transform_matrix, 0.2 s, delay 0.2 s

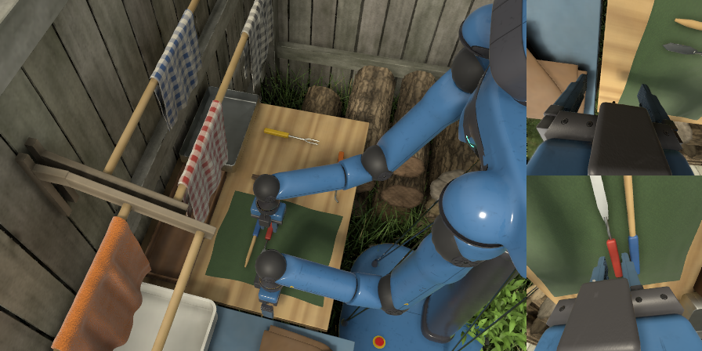R 522 45 47, 0 0 -100, 100 -2 0, 28. L 447 268 82, 0 0 -100, 0 -100 0, 94. Base. Camera 289 687 1423, 19 -50 -85, -96 -28 -5
right matrix: 0.019 1.000 0.001 0.522 1.000 -0.019 0.003 0.045 0.003 0.001 -1.000 0.047; gripper: 0.028
left matrix: 1.000 0.000 0.000 0.447 0.000 -1.000 0.000 0.268 0.000 0.000 -1.000 0.082; gripper: 0.094
base: 0.000 0.000 0.000

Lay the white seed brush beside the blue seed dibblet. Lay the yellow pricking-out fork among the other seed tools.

right matrix: 0.048 0.999 0.000 0.523 0.999 -0.048 0.003 0.039 0.003 0.000 -1.000 0.047; gripper: 0.031
